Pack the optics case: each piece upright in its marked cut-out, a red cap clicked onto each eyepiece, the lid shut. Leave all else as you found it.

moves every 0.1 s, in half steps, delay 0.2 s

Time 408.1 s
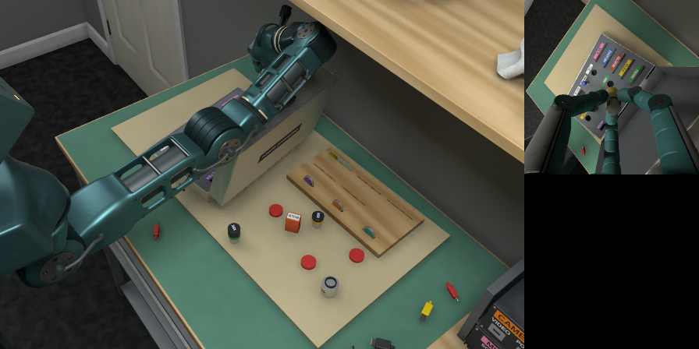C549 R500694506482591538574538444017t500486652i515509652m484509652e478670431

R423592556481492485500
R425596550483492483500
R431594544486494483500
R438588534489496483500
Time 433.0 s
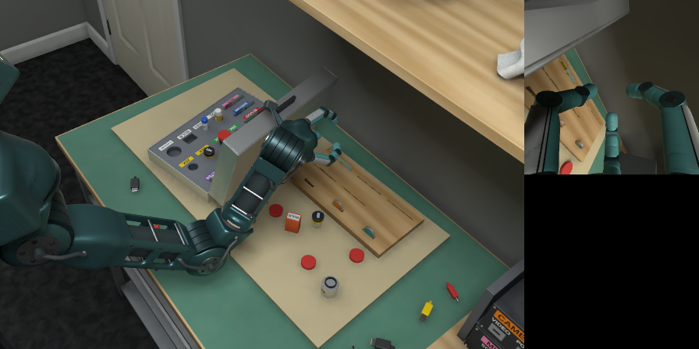C549 R537703460568546557573455450046t500469653i527516652m473516652e473719400

R476560473500540559500
R472564475498540559500
R469566478493540558500
R462568482491540558500
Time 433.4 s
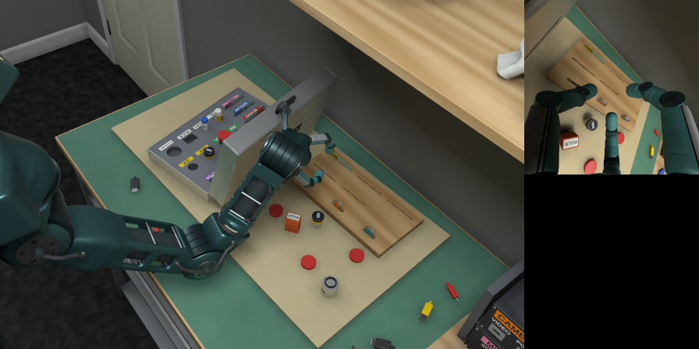C549 R532716454557572540569486429046t500469653i527516652m473516652e472721399

R457568486488542555500
R453570490483542557500
R450568493481540554500
R455560498479536550500
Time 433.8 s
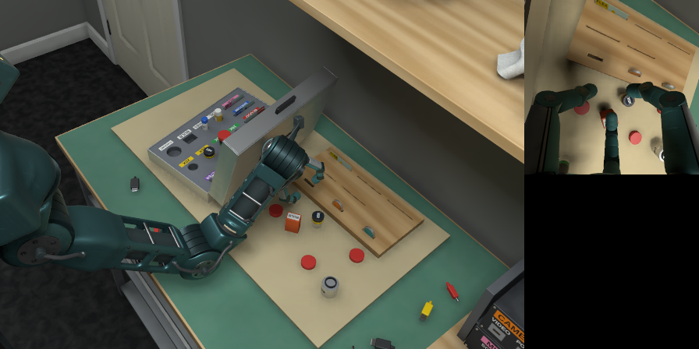C549 R522730450532593519547502412046t500469653i527516652m473516652e470722401

R459552499481534543500
R472542500485526533500
R482536502490516521500
R492520500
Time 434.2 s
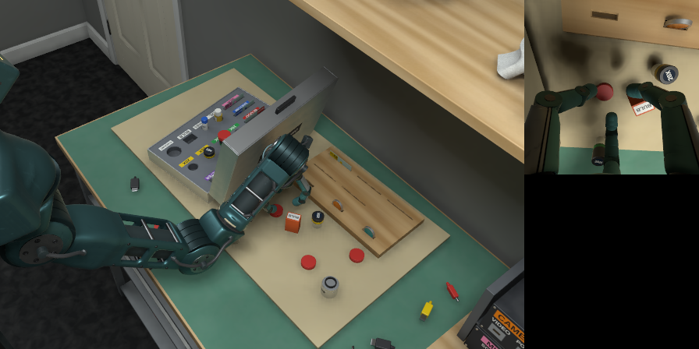C549 R513742449504600502524501403046t500469653i527516652m473516652e468721403

R497508500
hold
hold
R500504503
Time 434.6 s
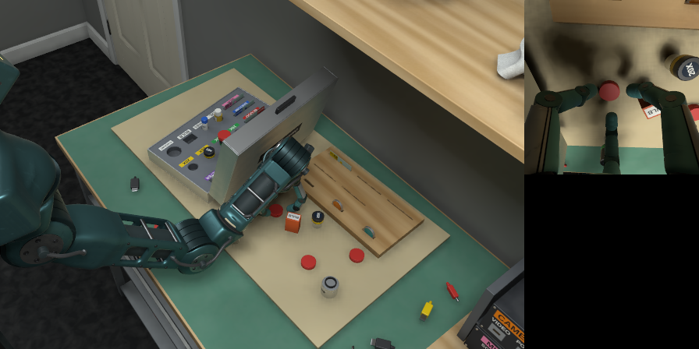C549 R512745449500600500522500402046t500469653i527516652m473516652e468722403

R500510506
R500520506
R500524503
R500520500
R500514500
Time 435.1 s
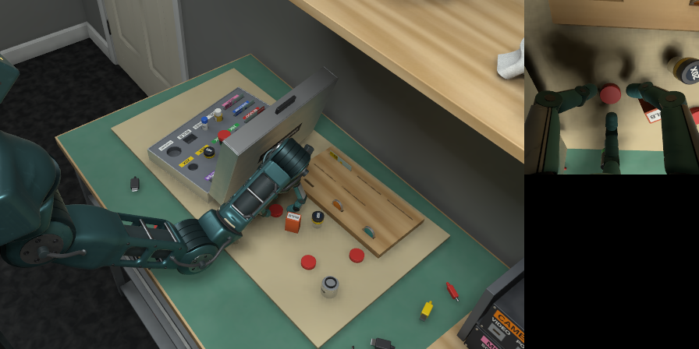C549 R512747450500600500522500402046t500469653i527516652m473516652e467723403

hold
hold
hold
Rt500505500i496498500m504498500
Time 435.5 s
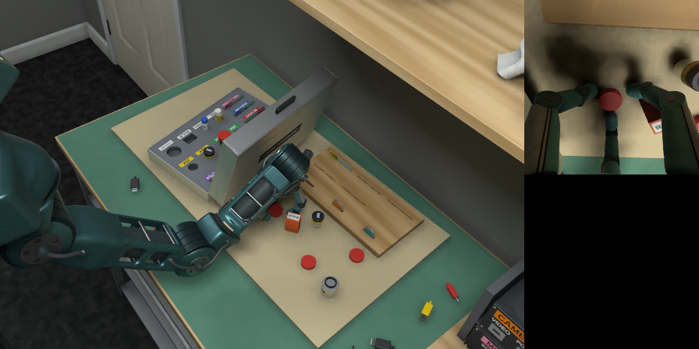C549 R512750450500600500522500402046t500469653i527516652m473516652e466723403

R500498500
Rt500505500i496498500
Rt500505500i496498500m504498500
Rt500505500i496498500m504498500
R500496500t500505500i496498500m504498500
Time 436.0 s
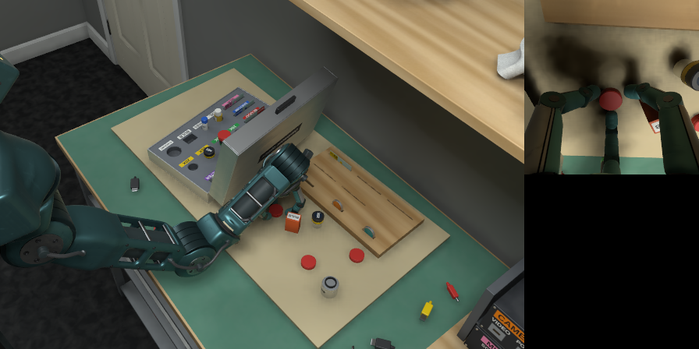C549 R512750450500600500522500402037t500474653i523514652m476514652e466723403

R503480497501502499500t500505500i496498500m504498500
R507458496504504499500t500502499i498499499m502499499
R514434491511508497500t500506497i492496496m508496496
R518416490517514494500t500510495i487493494m513493494
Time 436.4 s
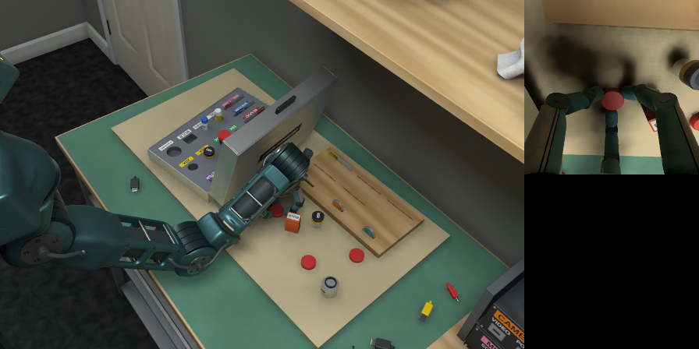C549 R513747450501600501521501402030t500478653i521512653m479512653e468722403

R521396490523518494500t500511495i487492493m514492493
R523380491525518494500i487493494
R520370494524518493500
R513368498523516494500
